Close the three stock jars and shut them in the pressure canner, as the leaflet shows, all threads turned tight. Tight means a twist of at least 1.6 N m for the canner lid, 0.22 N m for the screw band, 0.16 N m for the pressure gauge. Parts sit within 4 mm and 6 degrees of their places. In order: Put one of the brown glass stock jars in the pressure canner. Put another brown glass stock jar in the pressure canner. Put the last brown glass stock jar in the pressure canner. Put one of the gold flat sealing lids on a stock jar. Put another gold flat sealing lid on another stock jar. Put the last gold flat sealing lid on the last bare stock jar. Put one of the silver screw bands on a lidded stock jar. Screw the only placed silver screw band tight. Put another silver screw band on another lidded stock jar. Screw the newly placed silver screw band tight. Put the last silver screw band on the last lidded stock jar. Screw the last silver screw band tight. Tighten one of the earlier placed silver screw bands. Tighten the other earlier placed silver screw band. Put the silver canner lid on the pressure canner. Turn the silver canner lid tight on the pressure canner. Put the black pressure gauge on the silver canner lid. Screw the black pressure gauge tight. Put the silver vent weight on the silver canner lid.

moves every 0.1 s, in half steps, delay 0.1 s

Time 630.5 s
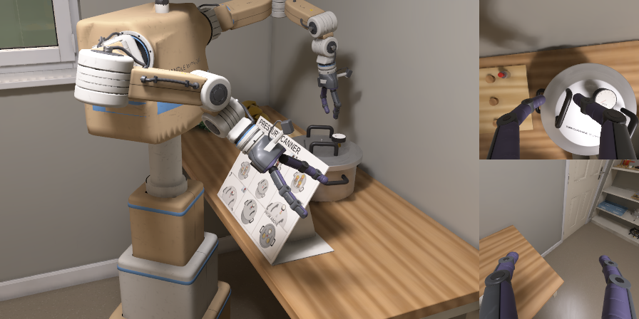C524 R537617473575557468460502408126t500425646i500574647e442556462 L581641677522597507533500406044t500530646i500470646e531552707

L481536600509488479500e452546571
L482542598509488479500e448552566
L482544598509490482500e446550558
L483550596509490482500e444546550
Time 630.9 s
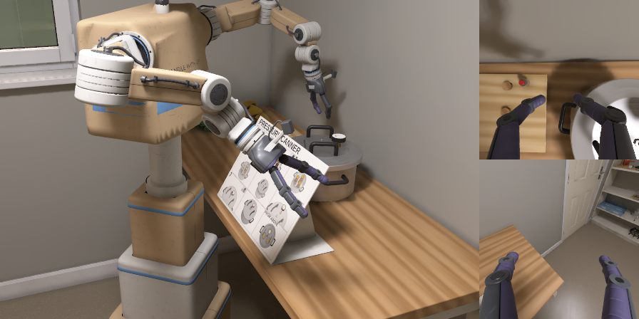C524 R537617473575557468460502408126t500425646i500574647e442556462 L578651699534593515541500409044t500530646i500470646e519563722

L485554590510490480500e448540540
L483560585509490482500e454534530
L484566583509490482500
L487570572508492484500
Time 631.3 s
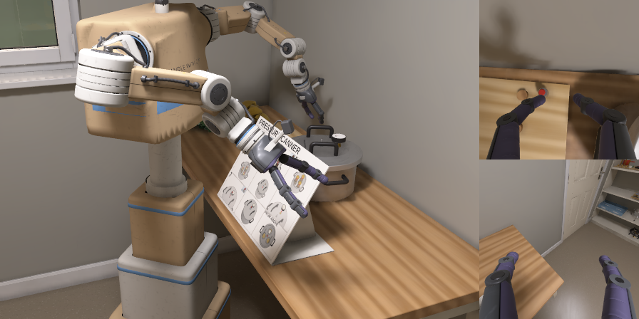C524 R537617473575557468460502408126t500425646i500574647e442556462 L575664719544586525548501412044t500530646i500470646e509570730

L490570556506494487500
L494562534504498491500e511526490
L496550517502500494500e512530489
L495532504
